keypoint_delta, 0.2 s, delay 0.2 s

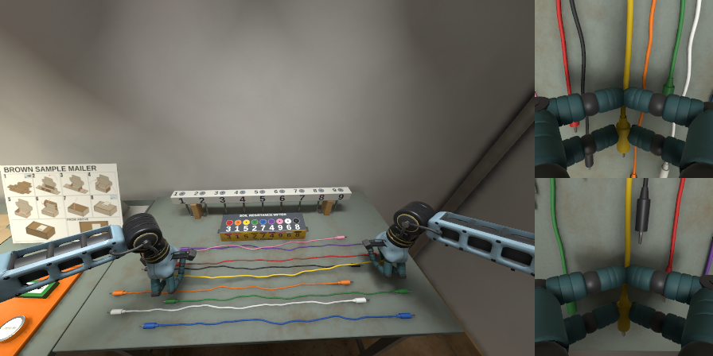R 351 557 297, -4 100 0, -7 0 100, 0, tips 19 -4 108, 19 7 108, -19 11 107, -19 -11 107. L -273 558 255, 5 100 0, 7 0 -100, 0, tips 19 6 108, 19 -6 108, -19 -11 107, -19 10 107. Base. Camera 1394, 0 59 81, 100 0 0

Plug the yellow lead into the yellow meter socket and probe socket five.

R504473505478499496479498505t500508494i500487489m500489491r500511492 L490475504524498503521499502t500493494i500512491m500510493r500490493 B500500500
